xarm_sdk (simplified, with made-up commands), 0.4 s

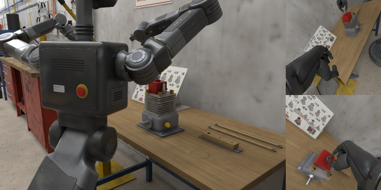R 409 -121 1050, 0 0 -100, 91 -42 0, 7, tips 15 31 124, 16 63 125, 6 43 74, -10 40 66, -21 39 59. L 412 362 1114, 0 0 -100, -50 87 0, 12, tips 17 -28 106, 17 -67 108, 6 -43 74, -10 -40 66, -21 -39 59. Base. Camera -688 -572 1233, 87 42 -24, 43 -90 -1
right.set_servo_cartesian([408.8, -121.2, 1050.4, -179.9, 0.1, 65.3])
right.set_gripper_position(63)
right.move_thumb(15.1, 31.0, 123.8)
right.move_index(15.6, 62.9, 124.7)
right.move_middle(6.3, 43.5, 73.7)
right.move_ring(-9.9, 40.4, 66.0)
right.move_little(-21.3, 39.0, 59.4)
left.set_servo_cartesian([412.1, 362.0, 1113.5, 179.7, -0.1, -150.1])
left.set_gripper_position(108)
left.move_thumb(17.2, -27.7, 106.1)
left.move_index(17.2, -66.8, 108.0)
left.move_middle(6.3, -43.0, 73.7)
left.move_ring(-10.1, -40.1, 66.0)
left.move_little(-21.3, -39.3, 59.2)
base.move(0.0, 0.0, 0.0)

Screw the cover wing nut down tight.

right.set_servo_cartesian([410.0, -123.2, 1043.1, -180.3, -0.1, 108.6])
right.set_gripper_position(4)
right.move_thumb(15.3, 33.5, 124.3)
right.move_index(14.9, 60.3, 124.4)
right.move_middle(6.4, 43.4, 74.9)
right.move_ring(-9.8, 41.0, 65.8)
right.move_little(-21.0, 39.0, 60.1)
left.set_servo_cartesian([411.7, 361.9, 1113.5, 179.7, 0.0, -150.1])
left.set_gripper_position(109)
left.move_thumb(17.1, -27.6, 106.1)
left.move_index(17.5, -66.1, 107.9)
left.move_middle(6.3, -43.4, 73.4)
left.move_ring(-10.2, -40.6, 65.3)
left.move_little(-21.3, -39.7, 58.9)
base.move(-0.1, 0.0, 0.0)
